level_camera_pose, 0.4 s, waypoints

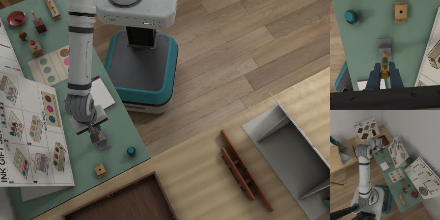R -249 1078 374, 0 100 0, -87 0 -49, 16. Base. Camera 1206, 0 92 38, 100 0 0
R438769344500600500413500451016 B500500500

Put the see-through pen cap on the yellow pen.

R438770344500600500403500477031
